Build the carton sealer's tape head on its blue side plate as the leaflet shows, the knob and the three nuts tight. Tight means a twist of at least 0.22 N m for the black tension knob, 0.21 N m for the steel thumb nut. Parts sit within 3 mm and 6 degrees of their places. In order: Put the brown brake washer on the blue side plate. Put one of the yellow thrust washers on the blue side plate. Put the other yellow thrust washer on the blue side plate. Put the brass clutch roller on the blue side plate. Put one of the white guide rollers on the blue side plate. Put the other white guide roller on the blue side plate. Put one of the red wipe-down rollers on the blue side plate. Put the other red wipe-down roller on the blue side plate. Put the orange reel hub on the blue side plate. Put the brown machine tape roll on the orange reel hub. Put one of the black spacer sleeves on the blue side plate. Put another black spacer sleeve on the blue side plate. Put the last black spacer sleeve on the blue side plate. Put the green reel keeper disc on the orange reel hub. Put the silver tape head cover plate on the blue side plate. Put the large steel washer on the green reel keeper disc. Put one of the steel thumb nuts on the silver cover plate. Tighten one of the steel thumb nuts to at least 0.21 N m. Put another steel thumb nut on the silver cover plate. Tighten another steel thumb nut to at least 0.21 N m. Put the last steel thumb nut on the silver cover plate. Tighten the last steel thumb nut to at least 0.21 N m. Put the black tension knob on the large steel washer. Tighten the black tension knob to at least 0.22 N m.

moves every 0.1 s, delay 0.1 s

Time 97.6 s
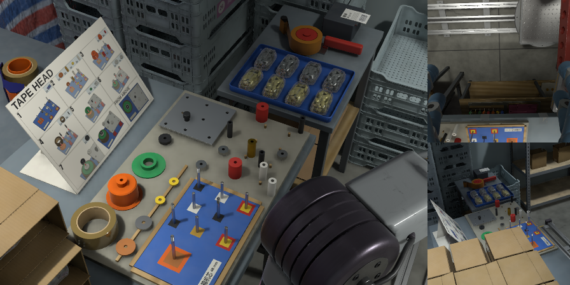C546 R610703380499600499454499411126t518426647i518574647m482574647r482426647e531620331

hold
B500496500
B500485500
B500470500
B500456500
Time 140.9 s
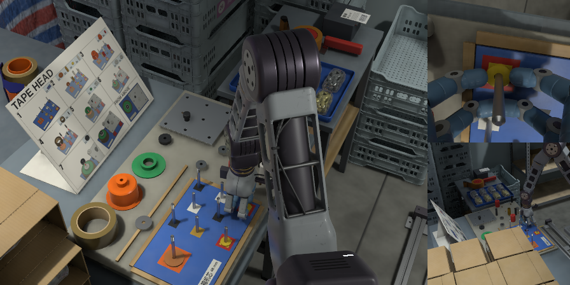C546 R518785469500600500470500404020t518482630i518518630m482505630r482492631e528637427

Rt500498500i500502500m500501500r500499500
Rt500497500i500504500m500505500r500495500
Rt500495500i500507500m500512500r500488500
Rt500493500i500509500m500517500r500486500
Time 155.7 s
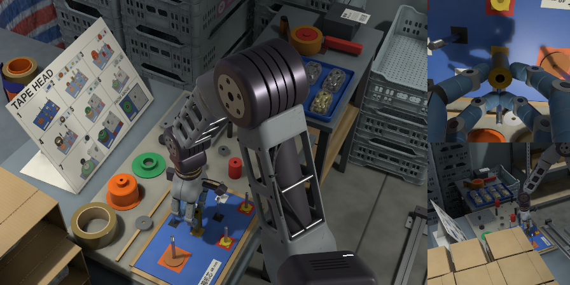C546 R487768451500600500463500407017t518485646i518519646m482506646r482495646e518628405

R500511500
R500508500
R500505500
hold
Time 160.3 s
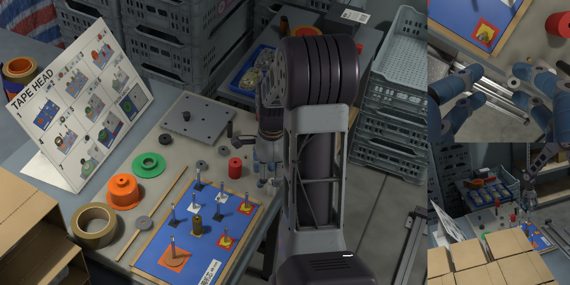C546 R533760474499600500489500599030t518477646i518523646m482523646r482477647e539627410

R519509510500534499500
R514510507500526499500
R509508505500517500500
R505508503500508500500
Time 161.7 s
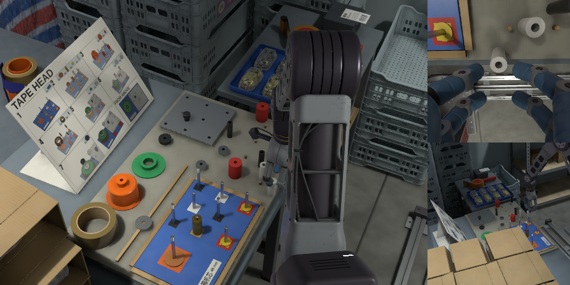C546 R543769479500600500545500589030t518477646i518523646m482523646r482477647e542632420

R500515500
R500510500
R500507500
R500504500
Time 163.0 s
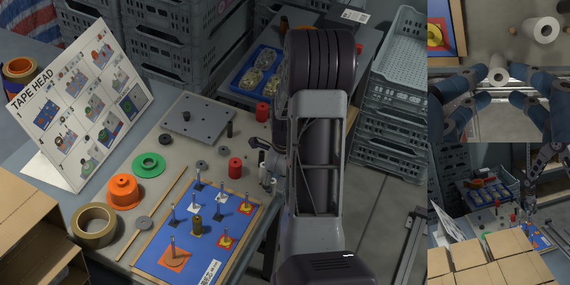C546 R542776479500600500545500589020t518482646i518518646m482518646r482484646e542635425

Rt500504500i500496500m500496500r500504500
Rt500499500i500501500m500496500r500504500
Ri500501500m500496500r500505500
Rm500495500
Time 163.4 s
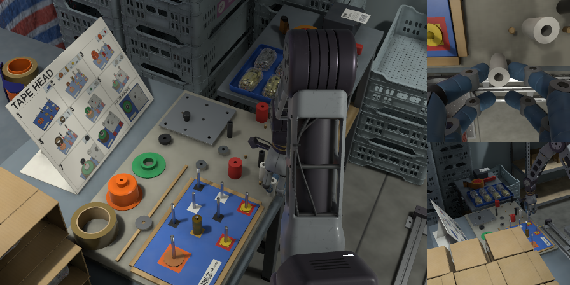C546 R542776479500600500545500589018t518483647i518517647m482514646r482489646e542635425

Rm500495500r500504500
Rm500495500r500505500
Rm500495500
Rm500495500
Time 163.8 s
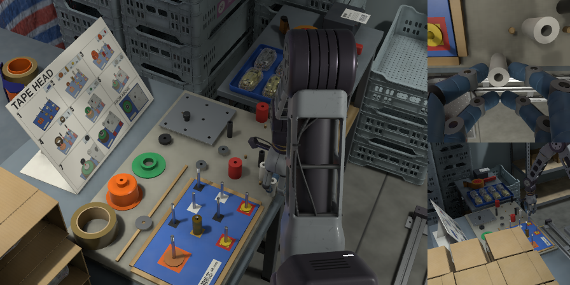C546 R542776479500600500545500589019t518483646i518518647m482509647r482494647e542635425

Rt500502499i500496498m500497498r500503498
Rt500506498i500490497m500492496r500509496
Rt500503500i500497500m500497499r500502499
Rt500501500i500499500m500496499r500504499
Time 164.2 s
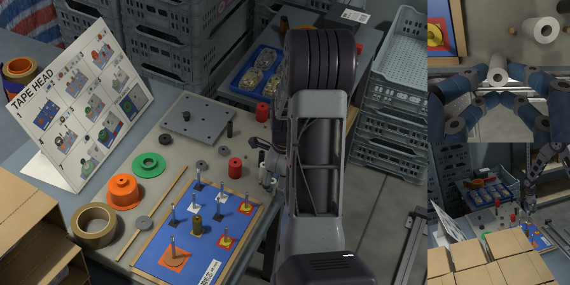C546 R542776479500600500545500589016t518484646i518516646m482507646r482495646e542635425

Rt500504498i500494497m500491496r500508496
Rt500508497i500488495m500486494r500513494
Rm500487494
Rr500513494
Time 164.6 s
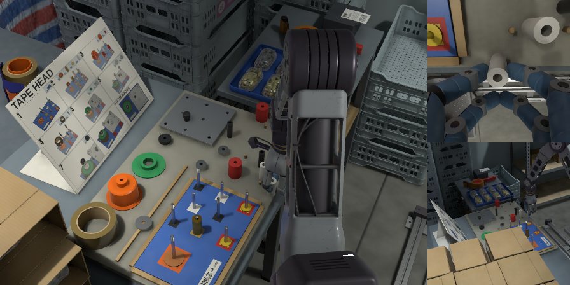C546 R542776479500600500545500589015t518484646i518515646m482506646r482495646e542635425

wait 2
R500494500
R500487500
R498477499
R494469499
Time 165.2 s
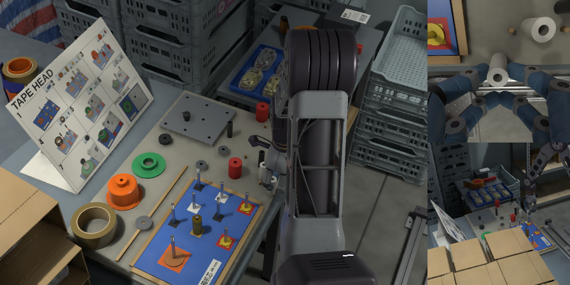C546 R542774479500600500545500589015t518484646i518515646m482506646r482495646e542634423

R483461497
R471460495
R458467494
R452478493
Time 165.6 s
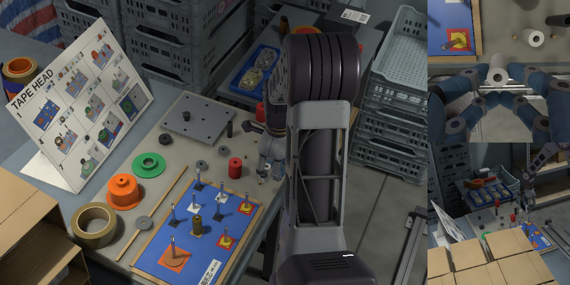C546 R536759477500600500545500589015t518484646i518515646m482506646r482495646e539628412

R453489493
R459496493
R468502495
R476505496
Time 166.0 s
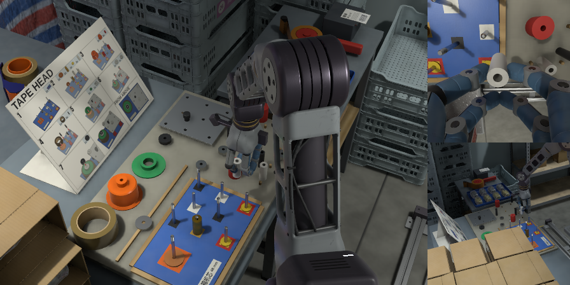C546 R517753475501600500545500589015t518484646i518515646m482506646r482495646e533626407

R486507498
R493506499
R498504500
hold
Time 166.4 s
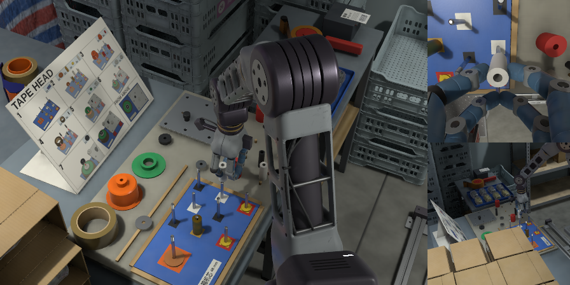C546 R510755474501600500545500589015t518484646i518515646m482506646r482495646e530627408

hold
hold
R501501500
R500503500
R500504500500501501500
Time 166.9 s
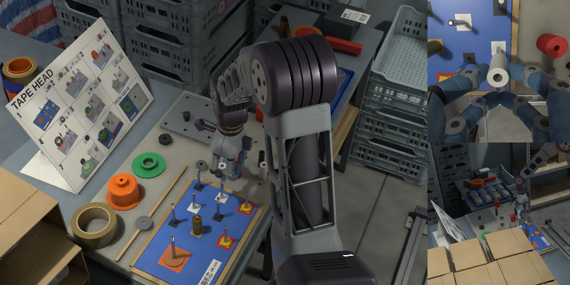C546 R510756474500600500545500589015t518484646i518515646m482506646r482495646e530627408

R500504500
R501504500500500500500
R500505500
R500505500
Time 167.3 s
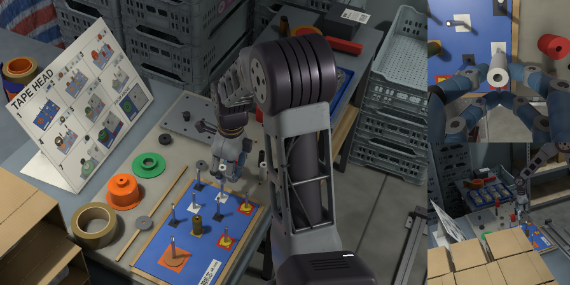C546 R510758474500600500545500589015t518484646i518515646m482506646r482495646e530628409

R500505500
R500504500
R500504499
R500503499
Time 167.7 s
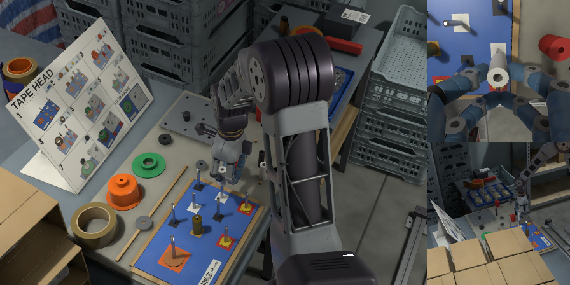C546 R510760474500600500545500589015t518484646i518515646m482506646r482495646e529628411

R500502500
hold
hold
hold
R500504500
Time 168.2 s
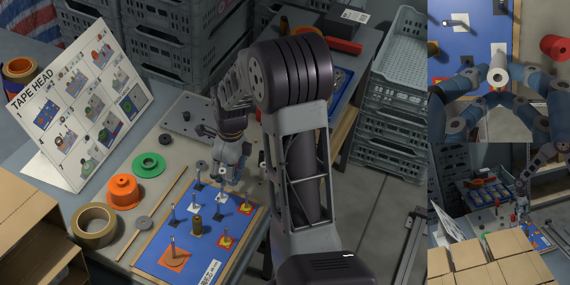C546 R510760474500600500545500589015t518484646i518515646m482506646r482495646e529629411

R500510500
R500516500
R500519500
R500520500
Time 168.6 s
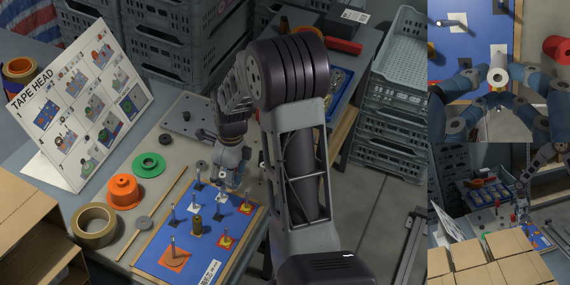C546 R510765474500600500545500589015t518484646i518515646m482506646r482495646e528630414

R500518500
R500515500
R500512500
R500508500
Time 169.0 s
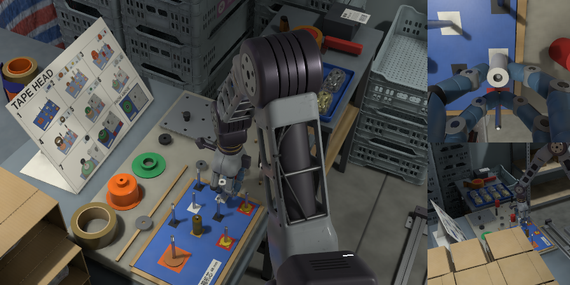C546 R510772474500600500545500589015t518485646i518515646m482506646r482495646e527633419

R500505500
hold
hold
Rt500508497i500490497
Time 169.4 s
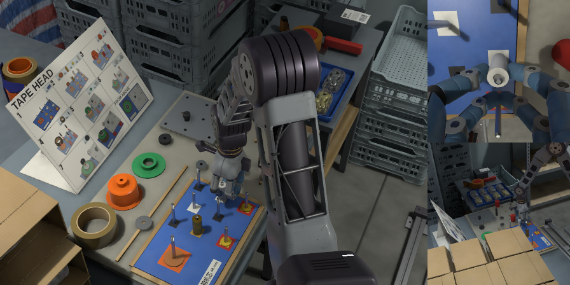C546 R510774474500600500545500589015t518485646i518515646m482506646r482495646e526634421

hold
Rt500506498i500492498m500490496r500510496
Rt500502499i500497499m500497499r500503499
Rt500499500i500500499m500501500r500499500
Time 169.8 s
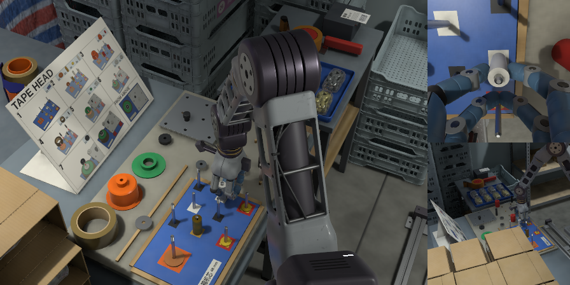C546 R510774474500600500545500589015t518485646i518516646m482506646r482495646e526634421

Ri500500499
Rt500499500i500500499m500501500
Rt500499500i500501500r500499500
Rt500497500i500503500m500503500r500497500
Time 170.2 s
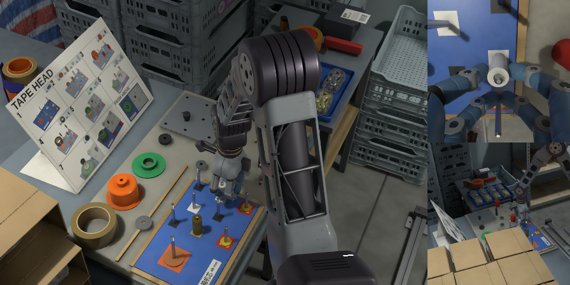C546 R510774474500600500545500589018t518483646i518517646m482508647r482493647e526634421

Rt500493500i500507500m500508500r500492500
Rt500492501i500508501m500513500r500487500
Rt500495500i500506501m500512500r500486500
Rt500499500i500502501
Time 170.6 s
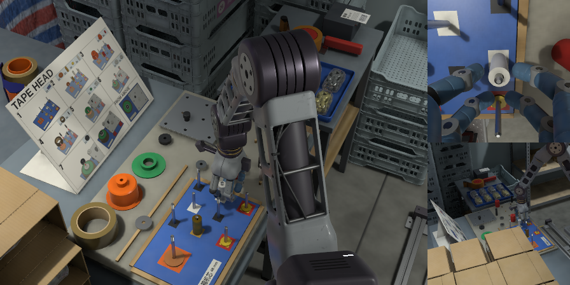C546 R510774474500600500545500589032t518476647i518524646m482517647r482485647e526634421

Rt500501500i500499500
Rt500502500i500498500m500502500
hold
R500499500
hold
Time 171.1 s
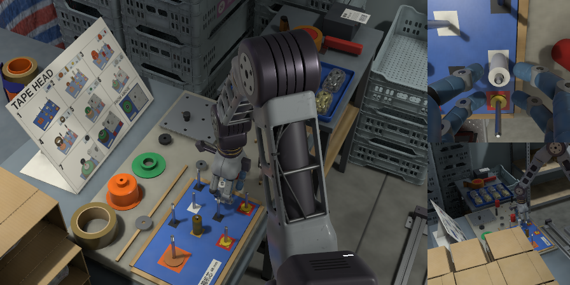C546 R510774474500600500545500589031t518477647i518524647m482523647r482477647e526634421

R500498500
R500496500
R500491500
R500482500
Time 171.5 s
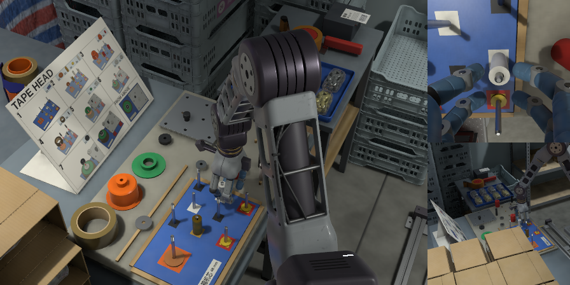C546 R510773474500600500545500589030t518477647i518523647m482523647r482477647e526634420

R502474501
R515473510500501500500
R529478520500503500500
R540487527500504500500
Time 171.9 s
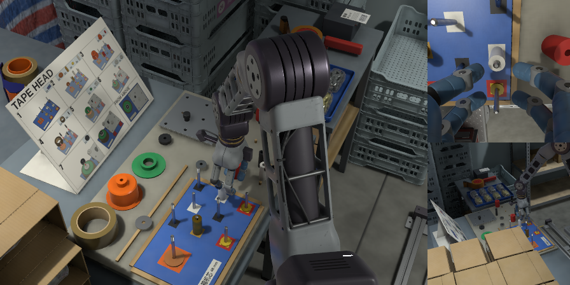C546 R512764475500600500546500589030t518477647i518523647m482523647r482477647e529630415

R544496529500504500500
R542503528500504499500
R535507524500503499500
R526510518500502499500
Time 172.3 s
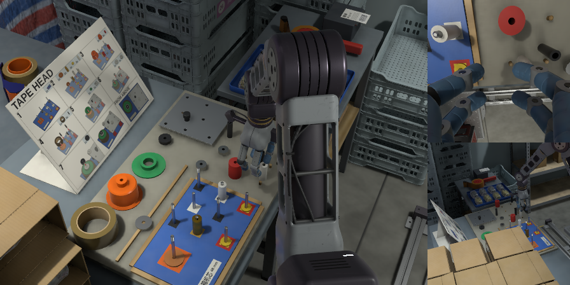C546 R529761486499600500551500586030t518477647i518523647m482523647r482477647e537632419

R518511512500502500500
R510509507
R504507503
R501504501
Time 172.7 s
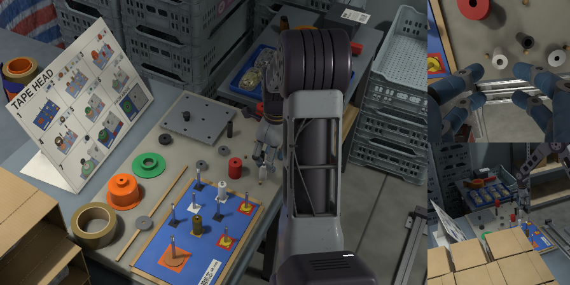C546 R538765492499600499553501585030t518477647i518523647m482523647r482477647e540635425

hold
hold
hold
R499505499
R499511499
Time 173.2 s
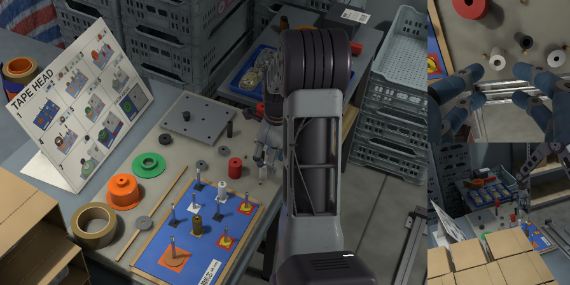C546 R538766492500600500553500585030t518477647i518523647m482523647r482477647e540636426

R499516499
R500518500
R500516500
R500513500
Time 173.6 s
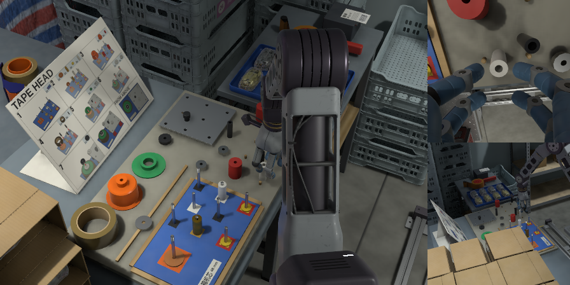C546 R538772492500600500553500585030t518477647i518523647m482523647r482477647e540638429

R500509500501500499500
R500506500
hold
hold
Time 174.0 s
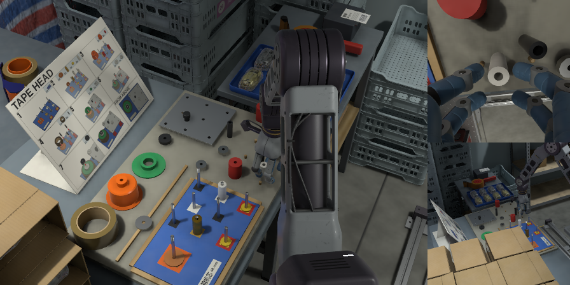C546 R538776492500600500553499585030t518477647i518523647m482523647r482477647e539640432

hold
Rt500503500i500496500m500496500r500504500
Rt500505500i500495500m500495500r500505500
Ri500495500m500495500r500505500
Rt500505500i500495500m500495500r500506500
Rt500505500i500495500m500495500r500505500
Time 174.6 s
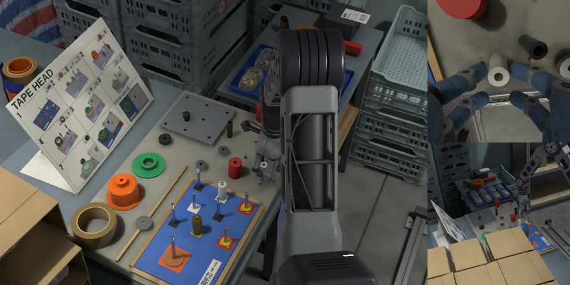C546 R538776492500600500553499585022t518481646i518519647m482519647r482481647e539640432

Rt500505500i500495500m500495500r500506500
Rt500499500i500499500m500494500r500506500
Rt500499500m500494500r500506500
Rm500494500r500506500
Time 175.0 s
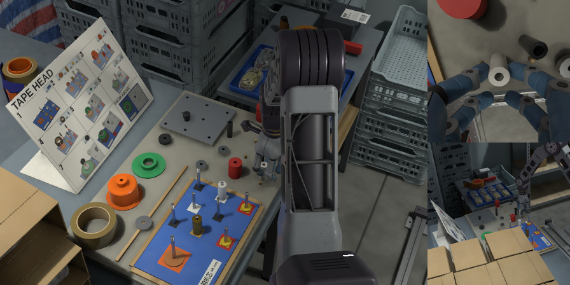C546 R538776492500600501553499585017t518484647i518517647m482513647r482487647e539640432

Rm500494500r500506500
Rm500494500r500506500
Rt500504499i500494498m500496498r500504498
Rt500508497i500489496m500492495r500508495
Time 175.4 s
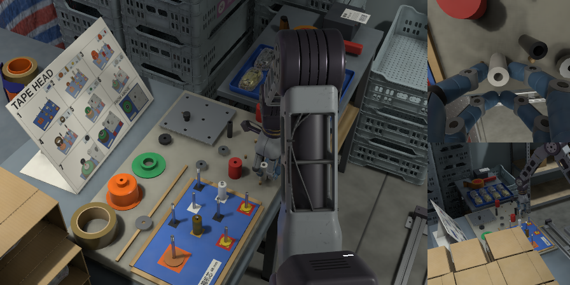C546 R538776492500600501553499585018t518483647i518517647m482507647r482493647e539640432

Rt500510496i500485494m500489493r500511493
Ri500487495
Rt500510497i500486495m500489495r500511495
Rt500509497
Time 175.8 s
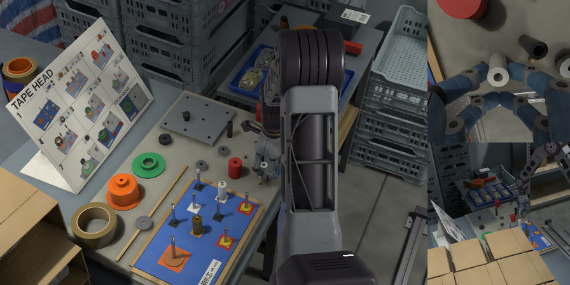C546 R538776492500600500553499585015t518484646i518515646m482506645r482494646e539640432

hold
hold
R500494500
R500486500
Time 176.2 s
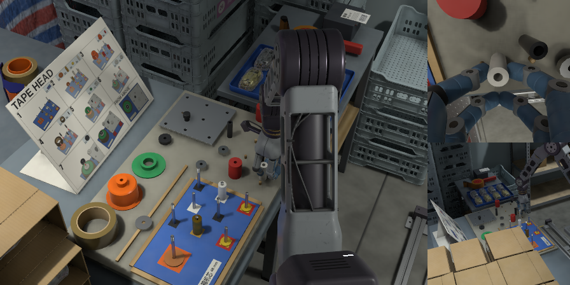C546 R538776492500600500553499585014t518485647i518515647m482506645r482494646e539640432

R497475498500499500500
R491467495500497500500
R478462487500495500500
R465463480500493500500
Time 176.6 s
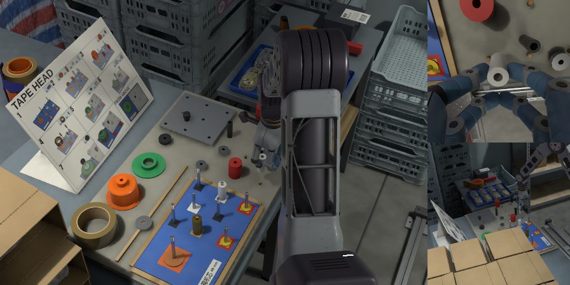C546 R535765491500600501551499586014t518485647i518515647m482506645r482495646e539635426

R456470474499492500500
R451478472499492501500
R448487470499492501500
R448492470500492501500
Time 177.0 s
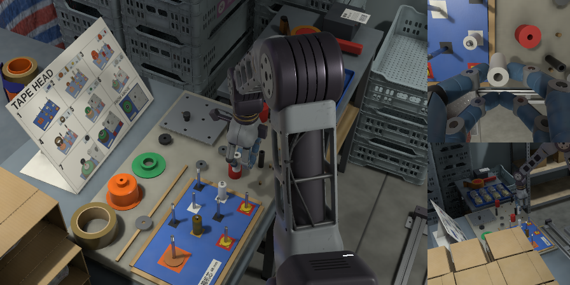C546 R517754480500600501541499591014t518485647i518515647m482506645r482494646e533628412

R452498472500493500500
R459502476500494500500
R469506482499495501500
R478507487499496501500
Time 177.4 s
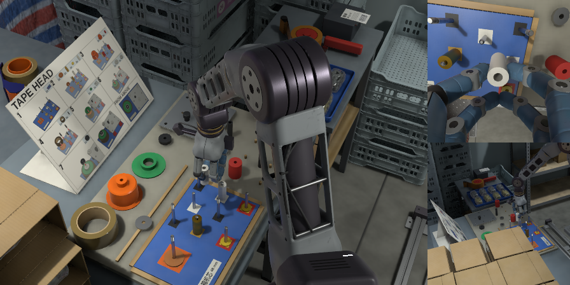C546 R498753469501600501532499595014t518485647i518515647m482506645r482494646e526626405

R487507493
R493506496
R497504499
hold
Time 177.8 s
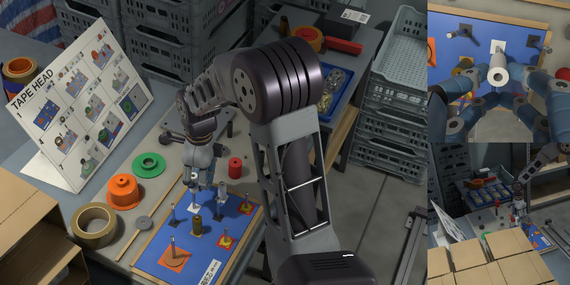C546 R493756466500600500529500596014t518485647i518515647m482506645r482494646e523627405

R500500500
hold
hold
R501502500
R501503500
